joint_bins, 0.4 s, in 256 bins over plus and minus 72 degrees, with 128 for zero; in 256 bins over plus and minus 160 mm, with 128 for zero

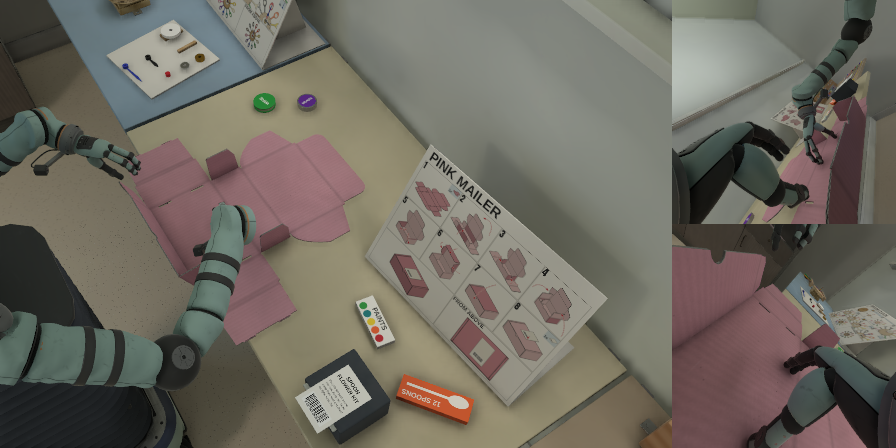R joints 51 32 -48 82 93 -68 -17, 508 -47 12, 2 3 -100, 22 97 3, 81, tips 12 -12 102, 18 89 104, 3 90 105. L joints -6 18 -1 134 79 -64 -19, 382 141 115, 42 -45 -79, -54 58 -61, 44, tips 13 -11 105, 18 -67 105, 4 -68 105. Torso joints 249. Base. Camera 289 -825 1207, 30 47 -83, 84 -54 0

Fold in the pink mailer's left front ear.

128 128 128 128 128 128 128 233 127 129 129 128 128 128 128 128 129 123 126 128 131 125 131 126 139 128 128 128 128 128 128 128 128 128 128 128 128 128
